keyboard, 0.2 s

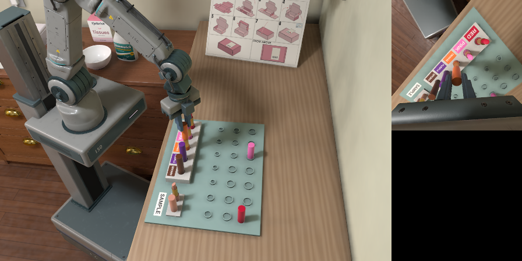R -86 771 762, 1 100 0, 78 -1 63, 19. Camera 912, -5 72 69, 100 6 0

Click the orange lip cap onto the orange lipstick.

> f7 x19
